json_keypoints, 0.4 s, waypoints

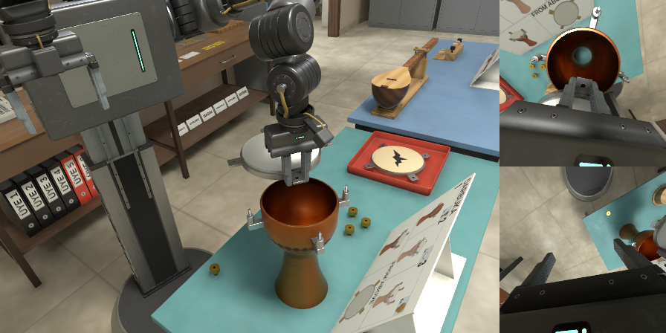R 360 -143 545, 0 0 -100, 0 100 0, 110. L 558 188 343, 0 0 -100, -39 -92 0, 26. Base. Camera 989 -205 780, -69 45 -57, 60 79 -10
{"right": {"points": [359.6, -142.6, 664.9, 359.8, -207.5, 544.8, 359.8, -77.5, 545.0]}, "left": {"points": [558.0, 188.5, 463.3, 548.7, 167.2, 343.3, 566.4, 209.4, 343.2]}, "base": [0.0, 0.0, 0.000]}

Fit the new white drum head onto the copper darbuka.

{"right": {"points": [359.8, -143.1, 664.8, 360.0, -207.8, 544.7, 360.0, -77.8, 544.9]}, "left": {"points": [662.0, 146.8, 454.9, 657.8, 137.6, 334.9, 665.7, 156.2, 334.9]}}
